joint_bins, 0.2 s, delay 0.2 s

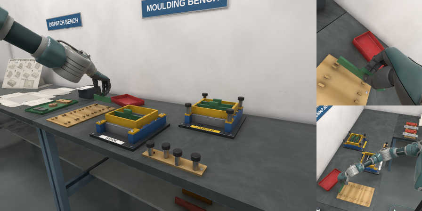R joints 53 11 -66 72 20 -69 57, 654 45 95, 1 0 -100, 100 1 1, 6, tips 16 39 124, 20 60 126, 3 59 126, -12 53 121, -28 56 109. Torso joints 790. Base. Camera -40 -820 347, 79 54 -30, 56 -83 -3

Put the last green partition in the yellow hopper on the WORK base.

125 154 133 155 137 121 124 0 127 127 128 128 127 128 128 128 128 128 128 128 128 128 128 127 128 128 128
